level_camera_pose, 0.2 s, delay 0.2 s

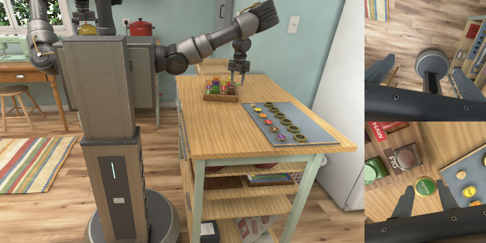R 304 428 1200, 1 100 0, 97 -1 -23, 43. L -548 208 1400, 0 100 0, 100 0 6, 110. Base. Camera 1390, 0 49 87, 100 -1 0
R576607550501600500597499477043 L363552600500600500600500506110 B500500500

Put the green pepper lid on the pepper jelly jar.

R555608564500600500595500470041
